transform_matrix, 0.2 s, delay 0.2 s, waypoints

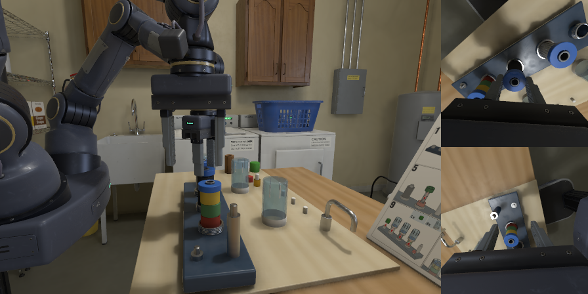R 371 -302 204, 0 0 -100, -95 30 0, 63. L 422 -140 141, 0 0 -100, 69 73 0, 43. Base. Camera 315 -646 280, 27 95 -17, 96 -27 0
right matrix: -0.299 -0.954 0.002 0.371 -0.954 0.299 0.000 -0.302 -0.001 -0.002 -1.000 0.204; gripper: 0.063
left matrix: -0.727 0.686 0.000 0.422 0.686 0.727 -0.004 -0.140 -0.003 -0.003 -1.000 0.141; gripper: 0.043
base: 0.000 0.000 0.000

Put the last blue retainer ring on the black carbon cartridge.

right matrix: -0.301 -0.954 0.004 0.371 -0.954 0.301 -0.001 -0.302 0.000 -0.004 -1.000 0.204; gripper: 0.046
left matrix: -0.727 0.686 0.001 0.422 0.686 0.727 -0.004 -0.140 -0.004 -0.003 -1.000 0.139; gripper: 0.063
